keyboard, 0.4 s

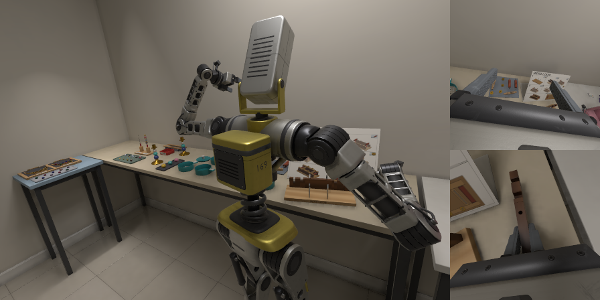R 633 553 864, 39 78 49, 78 0 -62, 17. L 59 67 1227, 72 43 55, 66 -18 -73, 110. Base. Camera 592, -3 31 95, 99 11 0

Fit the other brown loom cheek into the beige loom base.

R> r24 x17
